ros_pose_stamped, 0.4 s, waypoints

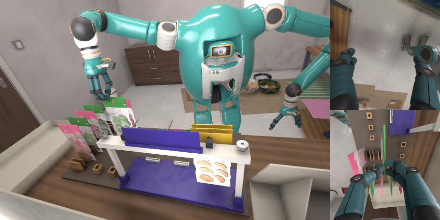R 345 -497 1053, 7 -3 -100, 96 -27 8, 0, tips 0 -8 145, 12 8 146, -12 7 146. L 116 364 589, 0 0 -100, -1 -100 0, 126, tips 0 75 145, 12 -74 147, -12 -74 147. Base. Camera 909 -218 1298, -85 -10 -52, -1 98 -18
right_pose: {position: {x: 0.3454, y: -0.4968, z: 1.0530}, orientation: {x: 0.797, y: 0.602, z: 0.019, w: 0.033}}
right_gripper: {position: 0.0000}
right_thumb: {thumb_x: 0.0000, thumb_y: -0.0080, thumb_z: 0.1448}
right_index: {index_x: 0.0115, index_y: 0.0079, index_z: 0.1459}
right_middle: {middle_x: -0.0115, middle_y: 0.0070, middle_z: 0.1461}
left_pose: {position: {x: 0.1164, y: 0.3637, z: 0.5885}, orientation: {x: 1.000, y: -0.004, z: -0.001, w: 0.001}}
left_gripper: {position: 0.1261}
left_thumb: {thumb_x: 0.0000, thumb_y: 0.0751, thumb_z: 0.1454}
left_index: {index_x: 0.0115, index_y: -0.0741, index_z: 0.1465}
left_middle: {middle_x: -0.0115, middle_y: -0.0741, middle_z: 0.1465}
base: {forward: 0.0000, left: 0.0000, turn_left: 0.000}

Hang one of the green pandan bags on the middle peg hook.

right_pose: {position: {x: 0.4200, y: -0.3645, z: 1.0359}, orientation: {x: 0.800, y: 0.598, z: 0.025, w: 0.032}}
right_thumb: {thumb_x: 0.0000, thumb_y: 0.0014, thumb_z: 0.1402}
right_index: {index_x: 0.0115, index_y: 0.0010, index_z: 0.1432}
right_middle: {middle_x: -0.0115, middle_y: -0.0005, middle_z: 0.1428}
left_pose: {position: {x: 0.1166, y: 0.3637, z: 0.5886}, orientation: {x: 1.000, y: -0.004, z: -0.001, w: 0.001}}
